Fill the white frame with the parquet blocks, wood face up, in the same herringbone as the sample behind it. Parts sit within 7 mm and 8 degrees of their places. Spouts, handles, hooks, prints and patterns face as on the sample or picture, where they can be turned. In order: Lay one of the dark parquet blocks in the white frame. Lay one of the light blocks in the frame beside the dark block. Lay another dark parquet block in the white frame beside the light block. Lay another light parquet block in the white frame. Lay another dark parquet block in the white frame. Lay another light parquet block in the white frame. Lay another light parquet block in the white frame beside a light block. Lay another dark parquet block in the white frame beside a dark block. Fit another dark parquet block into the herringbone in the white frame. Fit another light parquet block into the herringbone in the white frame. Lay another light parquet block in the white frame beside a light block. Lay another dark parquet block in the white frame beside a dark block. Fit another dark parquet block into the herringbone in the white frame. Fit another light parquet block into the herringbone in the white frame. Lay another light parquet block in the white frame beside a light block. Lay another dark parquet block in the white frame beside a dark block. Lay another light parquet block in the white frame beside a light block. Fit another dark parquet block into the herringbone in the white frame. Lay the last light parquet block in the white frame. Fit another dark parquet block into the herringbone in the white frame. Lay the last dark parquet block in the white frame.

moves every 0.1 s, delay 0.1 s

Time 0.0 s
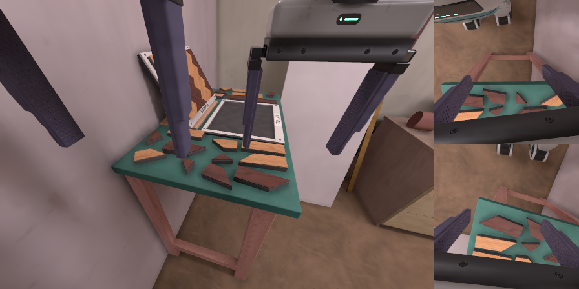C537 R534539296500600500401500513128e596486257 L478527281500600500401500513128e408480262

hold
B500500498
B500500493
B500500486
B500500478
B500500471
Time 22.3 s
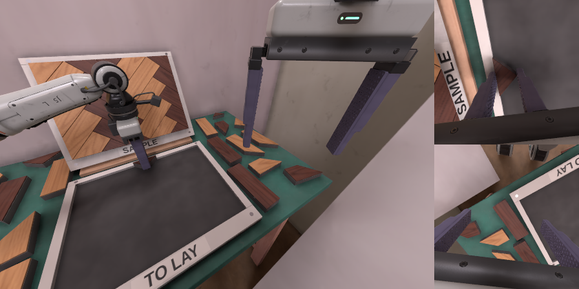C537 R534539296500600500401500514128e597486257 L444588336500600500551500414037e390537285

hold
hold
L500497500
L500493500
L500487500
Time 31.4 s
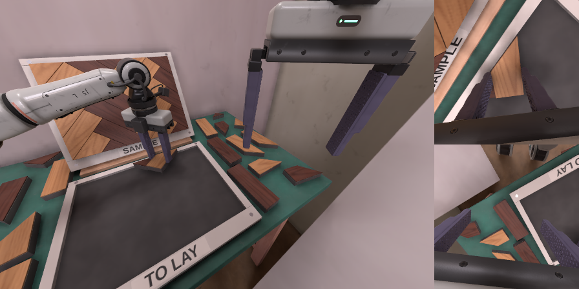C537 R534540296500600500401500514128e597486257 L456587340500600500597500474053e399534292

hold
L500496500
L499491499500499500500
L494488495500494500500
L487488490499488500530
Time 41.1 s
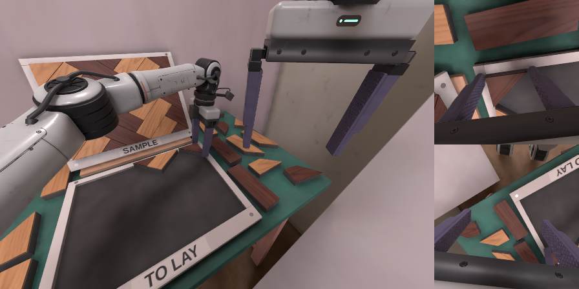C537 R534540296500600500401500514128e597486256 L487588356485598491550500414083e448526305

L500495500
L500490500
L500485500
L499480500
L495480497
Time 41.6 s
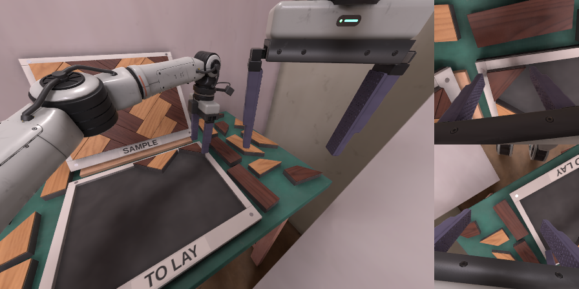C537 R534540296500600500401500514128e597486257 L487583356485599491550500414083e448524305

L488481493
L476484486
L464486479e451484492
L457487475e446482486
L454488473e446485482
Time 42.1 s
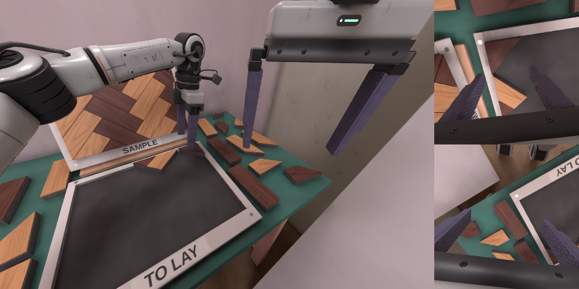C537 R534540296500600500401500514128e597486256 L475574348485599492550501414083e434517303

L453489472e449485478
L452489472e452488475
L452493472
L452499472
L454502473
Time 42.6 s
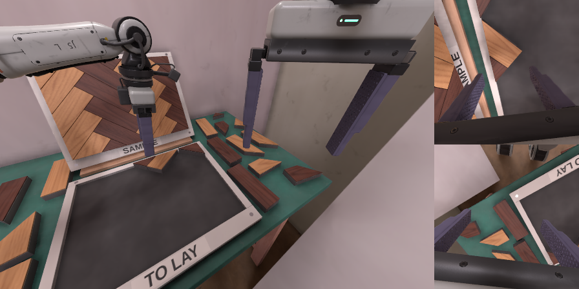C537 R534540296500600500401500514128e597486257 L448569333485599492550501414083e406511290

L459503476
L470504482
L481503489
L491502495
hold
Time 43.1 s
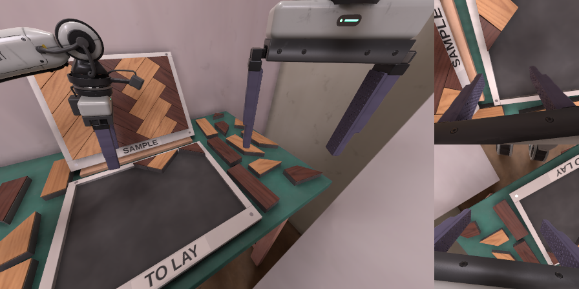C537 R534540296500600500401500514128e597486257 L432570323486599492550500414083e388517278

L500500500
hold
hold
L500500500 B500500505
B501500516
B503500528
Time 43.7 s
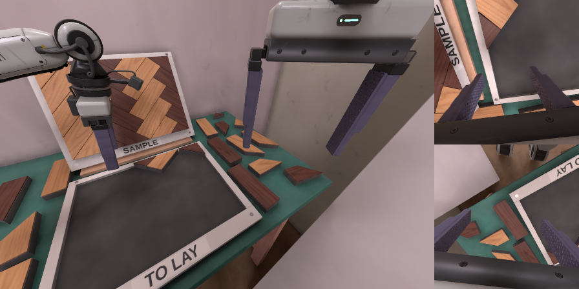C537 R534540296500600500401500514128e596486257 L431570323485598491550500414083e388517277

L498500500 B504500539
R499500501 B504500549
L499500499 B505500558
B506501565
B507501570
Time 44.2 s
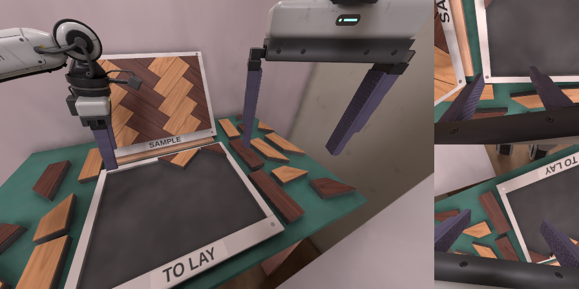C537 R534540296500600500401500514128e596486257 L431570323485598491550500414083e388517277

B507500573
R499500500 B507500574
B506501574
B506501572
B506500567
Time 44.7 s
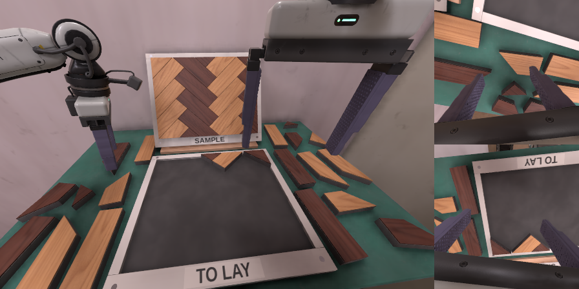C537 R534540296500600500401500514128e596486257 L431570323485599491550500414083e388517277

B506500560
B505500552
R501500500 B504500543
L500500500 B503500533
L501500500 B502500522
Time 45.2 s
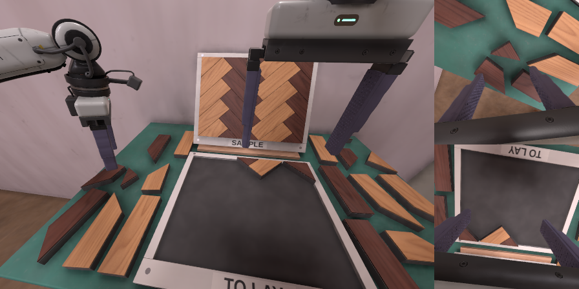C537 R534540296500600500401500514128e596486257 L431570323485599491550500414083e388517277

B501500510
R501500499 L501500501
hold
hold
hold
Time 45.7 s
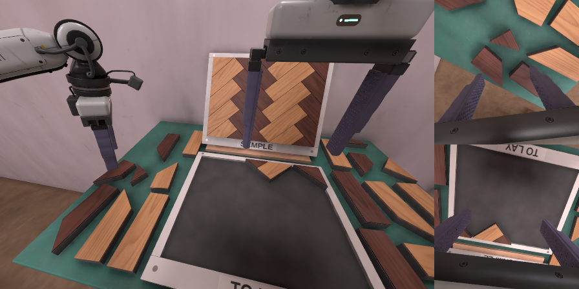C537 R534540296500600500401500514128e596486257 L431570323485599491550500414083e388517277

R507501502499504500463 L503499506500497499486
R517504506498509500500 L507499513501492499500
R531516511496517501500 L513501525502486498500
R543530515495525502500 L518504535503480497500
R551548518494529503500e534524495 L522509542504476497500
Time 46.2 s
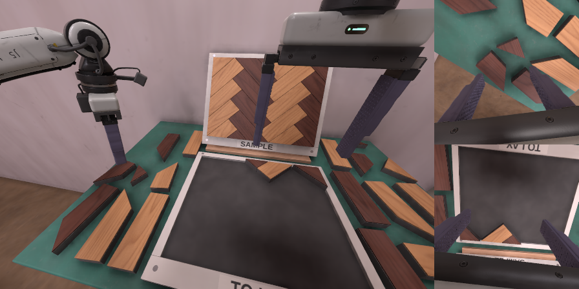C537 R542543299499600497404500528125e601489256 L434570329488599491561500420075e392516281

R554561520494531503500e535529494 L523514545504474497500
R555563520494532504500e534533493 L522518547505474497500
R555558520495532505500e530533492 L522521547506474498500
R555540520496532505500e525528489 L521519544506475498500
R555522521497532505500e519521489 L519515539505478498500
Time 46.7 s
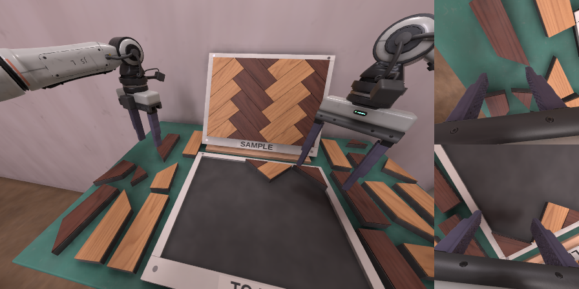C537 R571574309486598489437500578091e620506253 L446578354497600494591500458069e408518294

R554508522498532506500e516520490 L513510529504484499500
R554501522499532506500e514520491 L508506519503490500500
R554499522499532506500 L504502509502495500500
R555500523500531506500
R555501523501531506500 L499500500501500500500
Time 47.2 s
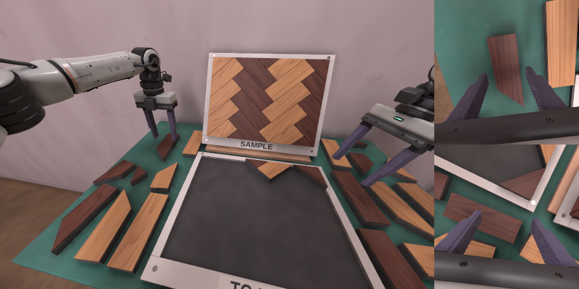C537 R602579321469595498495501600091e628517248 L453583367500600499599500484069e420521300

R555501523502532507500
R556501524504532506500
R556502524504532505500
R553502523504530505500
R547502521505527504500
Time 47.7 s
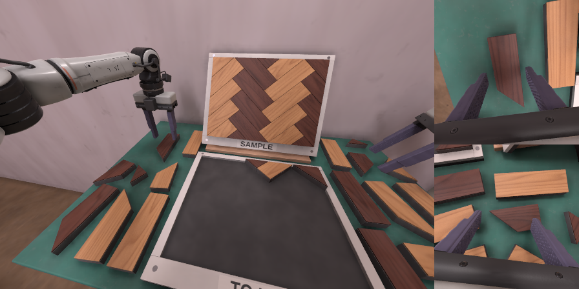C537 R634581334463590523554501584091e630524249 L453583367500600500599500484069e420521300

R535501516504520502500
R521500510503512501500
R509500506
hold
R500500501500500500500
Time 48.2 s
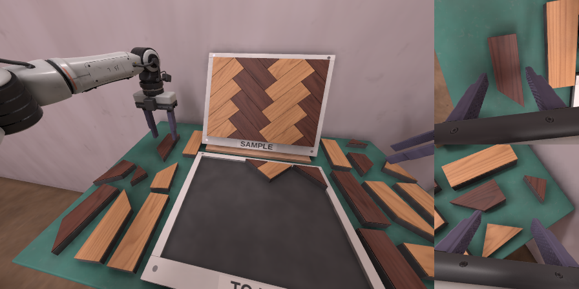C537 R651582341468587539578500563091e628528253 L453583367500600500599500484069e420521300

hold
hold
R499504500
R499508500
R500511500
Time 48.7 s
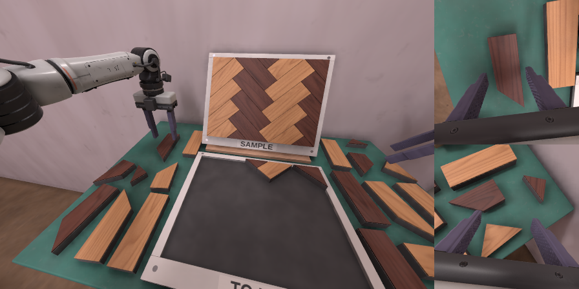C537 R651582341468587539578500563091e628528253 L453583367500600500599500484069e420521300

R500513500e501500498
R500512500e501501498
R500509500
R500507500
R500504500
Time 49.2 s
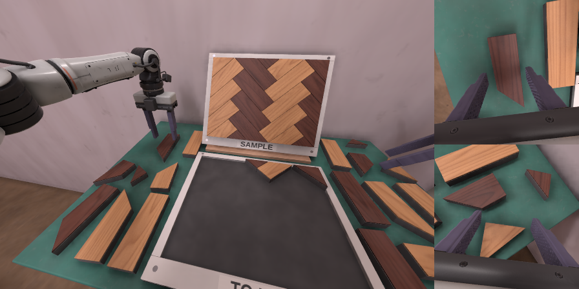C537 R650589341468587539578500563091e629530252 L453583367500600500599500484069e420521300

hold
hold
R500500501500500500460
R500500501500500500460
R500500500500500500460
hold
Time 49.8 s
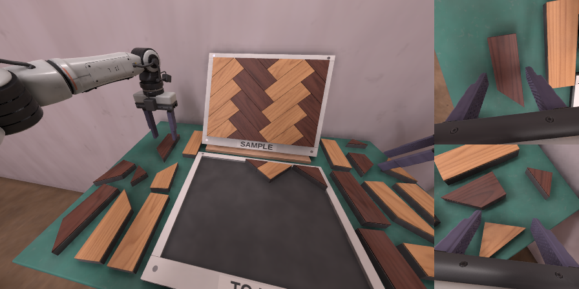C537 R650590341468587539578500563091e629530253 L453584367500600500599500484069e420521300

R500500500500500499460
R500500500500500500490
R500499500500500500490
R499495500500500500490
R500490500
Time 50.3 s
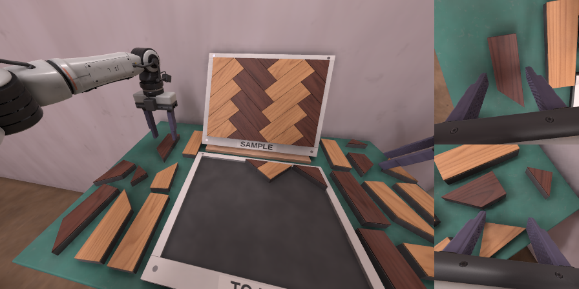C537 R650590341469587539578500563075e629530252 L453583367500600500599500484069e420521300

R500484500
R499479500
R495479497500501500500
R488483494500502500500
R479490490500504500500
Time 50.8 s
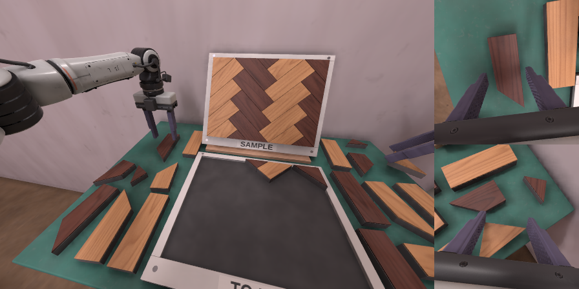C537 R649581340469587539578500562075e629526251 L453584367500600500599500484069e420521300

R471495487500505500500
R464497485500505501500
R459497484500506501500
R456498484499507501500e509509471
R455498485499507501500e507513479
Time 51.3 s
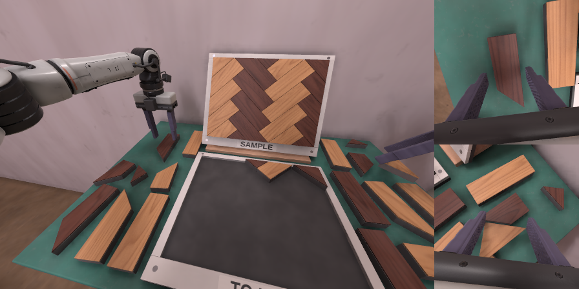C537 R633577333474587543584499554075e637524231 L453583367500600500599500484069e420521300

R455499487500507501500e504508485
R455498489500506501500
R455498490499506501500
R455498491499507501500
R454499493500507500500
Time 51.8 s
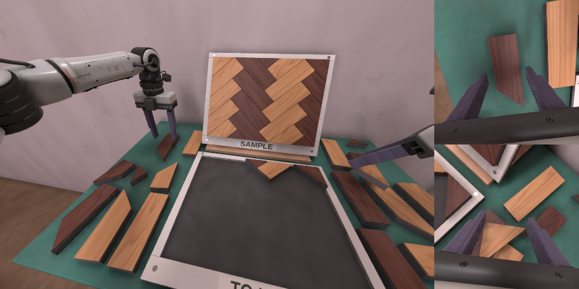C537 R608576327480587546591499542075e639527223 L453583367500600500599500484069e420521300

R454499494500507500500
R455499496500507501500
R455499498500507501500e490479520
R454500499499507501500e486474525
R454500501500507501500
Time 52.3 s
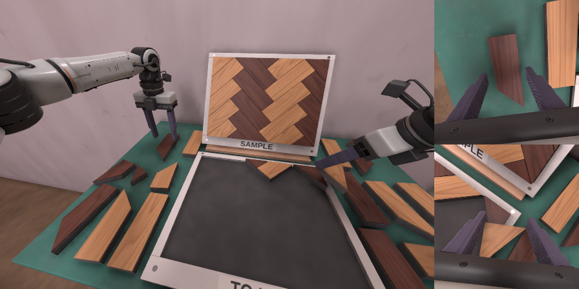C537 R583575324486586548596499529075e636520230 L453583367500600500599500484069e420521300

R455501503500507501500
R455501504500508501500
R455500506500508500500
R455501507500507500500e464476536
R456501509500507501500e460479534
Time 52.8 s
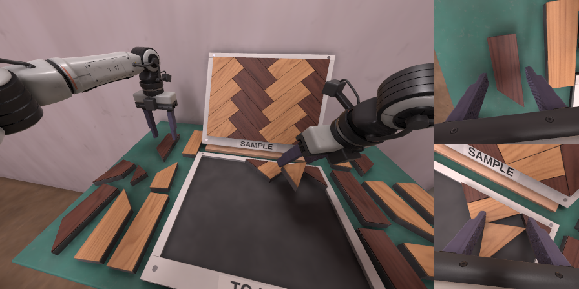C537 R557576326493587549599499514075e622506249 L453583367500600500599500484069e420521300

R457502511500507501500e458484532 L500500500
R457502512500507501500
R456502513501507500500
R457503515501507500500
R458503517500507501500
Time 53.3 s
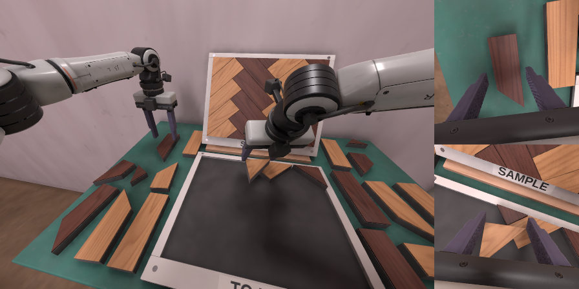C537 R533577332500587550600499500075e598498267 L453583367500600500599500484069e420521300

R459503518500507501500e452501520
R459503518501507500500
R461503518501506500500
R464503518501505501500
R474502515501504501500
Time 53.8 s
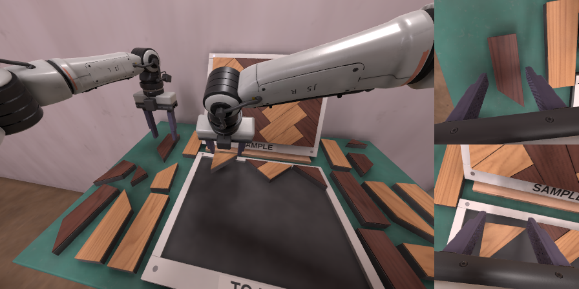C537 R510579342507587549599499486075e571500279 L453584367500600500599500484069e420521300

R484501510501503500500
R493499505
hold
R500500500
hold
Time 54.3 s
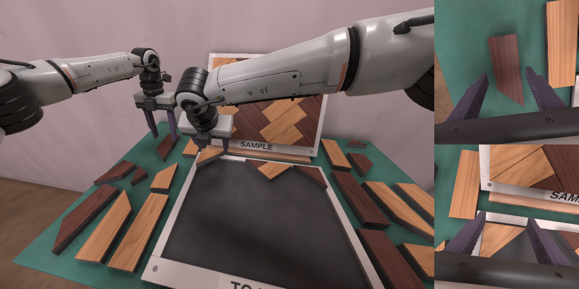C537 R501580346509586549598500482075e560503281 L453584367500600500599500484069e420521300

hold
R499503502 L500502500
R499507504 L501504500
R499510503 L501507501
R499511501 L500509501
R499510501 L500509500
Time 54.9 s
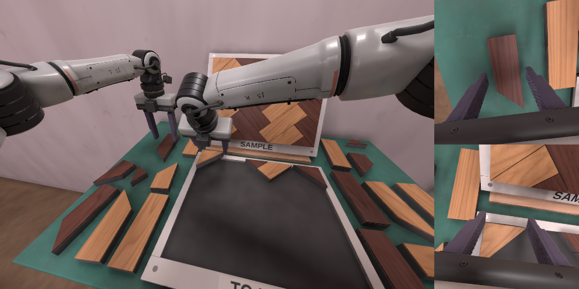C537 R501582347509586549598500482075e560505282 L453585368500600500599500484069e420522300

R499510501 L499509499
R499508502 L499508500
R499505503 L500507500
R500502503 L500504500
R500502501499500500510 L500502500500500500460
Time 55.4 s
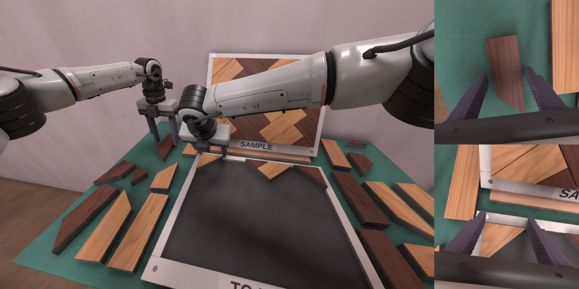C537 R500587348509586550598500482075e558508283 L453590368500600500599500484069e419524301

R500502500499500500508 L500500500500500500460
R500502500500500500500 L500500500500500500460
L500500500500500500460
R500499500 L500500500500500500490
R500495500 L500496500500500500490
